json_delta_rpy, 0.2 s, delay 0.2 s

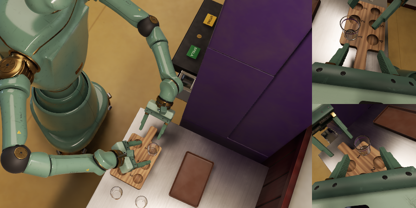R 578 -229 71, 52 63 -57, 77 -64 -1, 76. L 565 -130 53, -3 -76 -65, -100 4 0, 72. Camera 712 -624 1495, -11 39 -91, 90 43 7

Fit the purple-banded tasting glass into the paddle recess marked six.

{"right": {"position": {"x": 10.5, "y": 12.5, "z": -9.4}, "rotation": {"roll": 0.1, "pitch": 0.1, "yaw": 0.1}}, "left": {"position": {"x": 0.1, "y": 0.9, "z": -12.0}}}
